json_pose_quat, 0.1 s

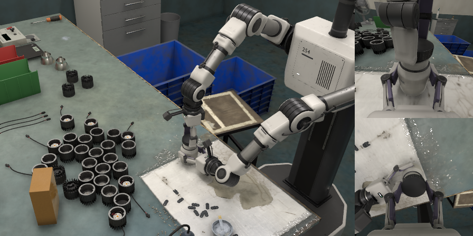R 649 -139 119, 0 0 -100, -34 -94 0, 56. L 649 -140 56, 0 -98 -17, -100 0 0, 65. Camera 1404 721 1060, -50 -63 -59, -80 60 4
{"right": {"position": [0.649, -0.139, 0.119], "rotation": [0.000, 0.985, -0.174, 0.001], "gripper": 0.056}, "left": {"position": [0.649, -0.140, 0.056], "rotation": [0.454, 0.543, -0.540, 0.454], "gripper": 0.065}}

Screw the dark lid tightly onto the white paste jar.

{"right": {"position": [0.649, -0.137, 0.114], "gripper": 0.047}, "left": {"rotation": [0.454, 0.544, -0.540, 0.454], "gripper": 0.055}}
